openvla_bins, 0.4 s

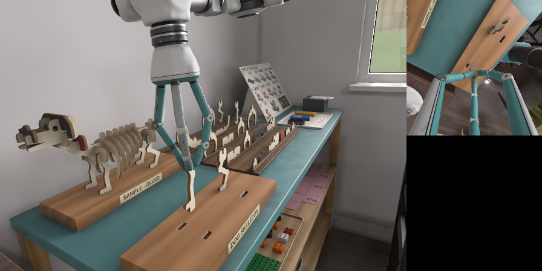R -27 49 493, 13 96 23, 88 0 -48, 7, tips 0 -7 199, 10 6 200, -9 6 200. Base. Camera 342, -5 -96 -29

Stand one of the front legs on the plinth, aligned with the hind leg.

122 141 125 129 134 128 17 128 128 128 128 128 128 128 128 128 128 128 128
